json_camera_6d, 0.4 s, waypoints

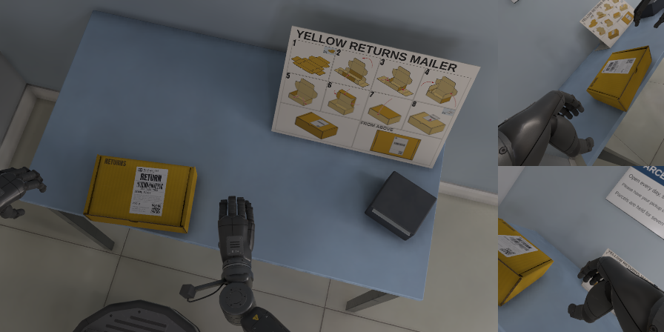R -47 117 1220, -4 -29 96, -4 -95 -30, 52, tips 15 13 125, 21 80 126, 4 80 126, -13 81 121, -27 83 109. L -486 74 1196, 10 18 98, -60 80 -9, 52, tips 15 -13 124, 21 -80 125, 4 -81 125, -12 -80 122, -27 -83 109. Base. Camera 2082, 1 -32 -95
{"right": {"position": [-0.047, 0.117, 1.220], "rotation": [-0.999, 0.047, -0.022, -0.038, -0.955, -0.295], "gripper": 0.052, "thumb": [0.015, 0.013, 0.125], "index": [0.021, 0.080, 0.126], "middle": [0.004, 0.080, 0.126], "ring": [-0.013, 0.081, 0.121], "little": [-0.027, 0.083, 0.109]}, "left": {"position": [-0.486, 0.074, 1.196], "rotation": [0.794, 0.578, -0.188, -0.599, 0.796, -0.088], "gripper": 0.052, "thumb": [0.015, -0.013, 0.124], "index": [0.021, -0.080, 0.125], "middle": [0.004, -0.081, 0.125], "ring": [-0.012, -0.080, 0.122], "little": [-0.027, -0.083, 0.109]}, "base": [0.000, 0.000, 0.000]}

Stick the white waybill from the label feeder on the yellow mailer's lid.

{"done": true}
